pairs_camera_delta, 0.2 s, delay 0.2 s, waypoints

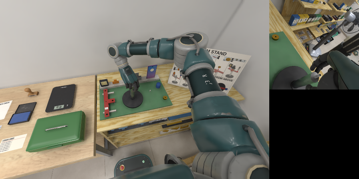R -13 -20 607, 1 59 81, 59 65 -48, 34, tips 14 22 124, 23 71 125, 6 71 125, -10 40 66, -21 39 59. Base. Head -13 53. Camera 633, 0 -60 -80

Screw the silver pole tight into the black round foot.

position x=-1 y=+0 z=+0 rotation rx=+0.3 ry=+0.2 rz=+0.0 grip=-13 thumb thumb_x=+1 thumb_y=+9 thumb_z=+0 index index_x=+0 index_y=-8 index_z=+0 middle middle_x=+1 middle_y=-9 middle_z=+0 ring ring_x=+0 ring_y=+0 ring_z=+0 little little_x=+0 little_y=+0 little_z=+0 | base forward=+0 left=-1 turn_left=+0.0 | head pan=+0.1 tilt=+0.0
